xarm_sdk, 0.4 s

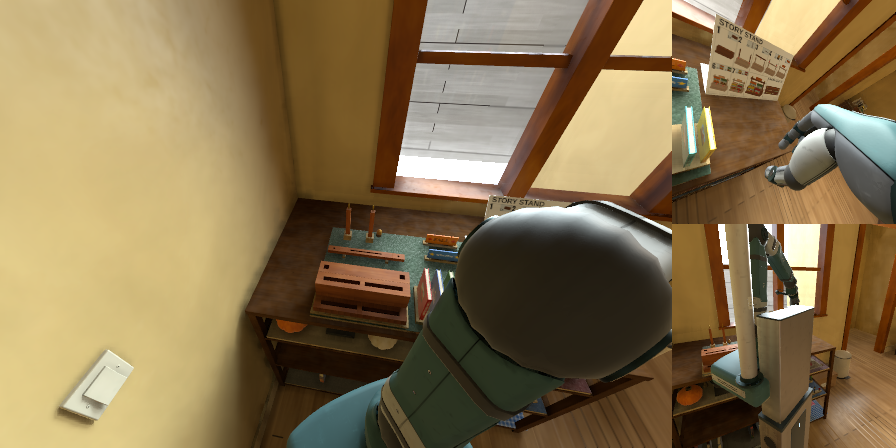R 138 -433 346, 0 0 -100, 14 -99 0, 18, tips 15 24 124, 15 70 126, 6 43 75. Base. Head -20 42. Camera 18 144 850, 70 -26 -67, -34 -94 0
arm.set_servo_cartesian([137.9, -433.2, 345.5, 179.9, 0.0, 8.2])
arm.set_gripper_position(160)
arm.move_thumb(14.9, 23.6, 124.1)
arm.move_index(15.2, 70.0, 125.6)
arm.move_middle(6.2, 43.4, 74.7)
base.move(0.0, 0.0, 0.0)
head.move(-20.1, 42.0)

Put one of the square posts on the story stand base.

arm.set_servo_cartesian([138.3, -433.0, 345.6, 179.9, 0.0, 8.2])
arm.set_gripper_position(161)
arm.move_thumb(14.7, 23.4, 124.1)
arm.move_index(15.0, 70.3, 125.6)
base.move(0.2, 0.0, 14.1)
